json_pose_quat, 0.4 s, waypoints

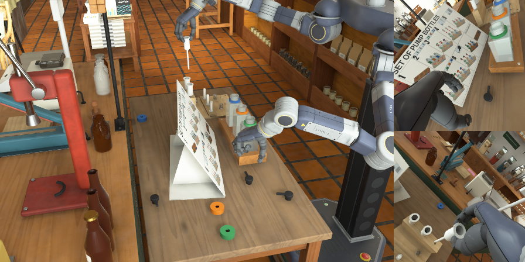R 613 -470 336, 0 -1 -100, 98 20 0, 22, tips 15 29 124, 24 66 125, 7 66 125, -10 42 57, -21 41 52. L 536 217 145, 0 0 -100, -64 77 0, 57, tips 15 -11 124, 24 -83 126, 7 -83 126, -10 -40 66, -21 -39 60. Base. Camera 908 1175 861, -17 -84 -52, -98 21 -2
{"right": {"position": [0.613, -0.470, 0.336], "rotation": [0.002, 0.631, 0.776, -0.003], "gripper": 0.022, "thumb": [0.015, 0.029, 0.124], "index": [0.024, 0.066, 0.125], "middle": [0.007, 0.066, 0.125], "ring": [-0.010, 0.042, 0.057], "little": [-0.021, 0.041, 0.052]}, "left": {"position": [0.536, 0.217, 0.145], "rotation": [0.003, 0.340, -0.940, 0.002], "gripper": 0.057, "thumb": [0.015, -0.011, 0.124], "index": [0.024, -0.083, 0.126], "middle": [0.007, -0.083, 0.126], "ring": [-0.010, -0.040, 0.066], "little": [-0.021, -0.039, 0.060]}, "base": [0.000, 0.000, 0.000]}

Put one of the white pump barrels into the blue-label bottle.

{"right": {"position": [0.564, -0.375, 0.345], "rotation": [0.002, 0.503, 0.864, -0.002], "gripper": 0.007, "thumb": [0.016, 0.038, 0.122], "index": [0.023, 0.061, 0.124], "middle": [0.006, 0.061, 0.124], "ring": [-0.010, 0.043, 0.056]}, "left": {"gripper": 0.058, "thumb": [0.015, -0.010, 0.124], "little": [-0.022, -0.040, 0.059]}}
